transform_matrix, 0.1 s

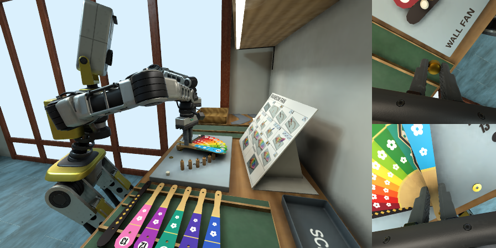R 437 -52 895, 0 0 -100, -64 -77 0, 15. L 482 198 938, 0 0 -100, -100 6 0, 20. Base. Camera 389 -778 1186, 6 96 -27, 100 -7 -4
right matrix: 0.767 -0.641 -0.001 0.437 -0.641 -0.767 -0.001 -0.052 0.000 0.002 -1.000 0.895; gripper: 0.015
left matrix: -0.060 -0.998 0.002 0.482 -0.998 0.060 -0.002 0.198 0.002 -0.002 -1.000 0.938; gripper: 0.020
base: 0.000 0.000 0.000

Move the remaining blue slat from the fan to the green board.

right matrix: 0.767 -0.641 -0.001 0.438 -0.641 -0.767 -0.002 -0.052 0.000 0.002 -1.000 0.902; gripper: 0.000
left gripper: 0.000
